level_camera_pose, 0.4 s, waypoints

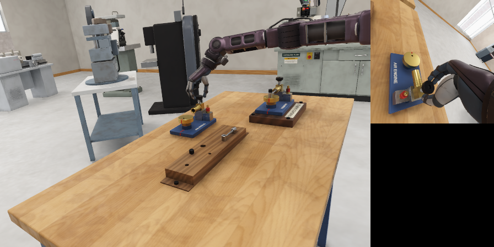R 30 263 1009, 0 100 0, -97 0 -22, 31, tips 12 18 104, 20 61 105, 5 62 106, -8 34 55, -18 33 49. Camera 379, -3 35 94, 100 10 0
R507566502500600500403500478031t500500500i500500500m500500500r500500500l500500500

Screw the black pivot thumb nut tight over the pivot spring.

R507566502499600500407499464030i500499500r500500501l500500501
